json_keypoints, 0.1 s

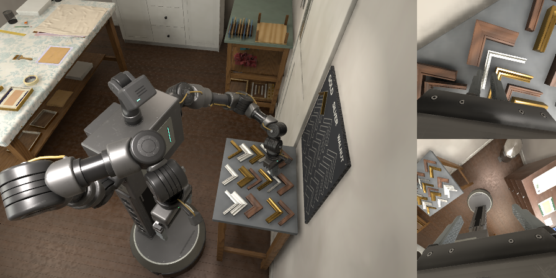R 395 -234 1475, 0 0 -100, 0 -100 0, 110. L 545 406 906, 25 -11 -96, -40 -92 0, 20. Base. Camera 622 -438 2198, -31 53 -79, 87 49 -1
{"right": {"points": [394.8, -234.0, 1595.2, 394.6, -169.0, 1475.2, 394.7, -299.0, 1475.3]}, "left": {"points": [515.0, 418.6, 1021.2, 537.1, 387.7, 905.7, 552.9, 424.1, 905.8]}, "base": [0.0, 0.0, 0.000]}

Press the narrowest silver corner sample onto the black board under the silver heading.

{"right": {"points": [393.2, -233.3, 1595.8, 393.2, -168.3, 1475.8, 393.2, -298.3, 1475.8]}, "left": {"points": [515.6, 418.3, 1019.1, 536.1, 388.0, 903.1, 551.7, 424.5, 903.1]}}
